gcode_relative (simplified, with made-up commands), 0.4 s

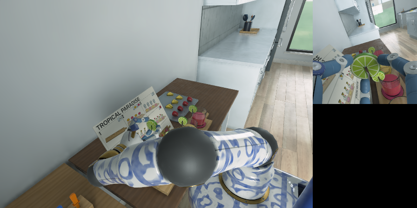R 413 41 259, -1 -100 -1, -68 1 -73, 47, tips 0 -30 146, 28 16 146, -28 16 146. Base. Camera 85 473 691, 48 -71 -52, -84 -54 -4

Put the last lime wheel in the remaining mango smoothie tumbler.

G91 G1 X0.0 Y0.0 Z0.0 A0.0 B0.0 C0.0 S32.4
M100 (base) -6.0 17.9 0.0
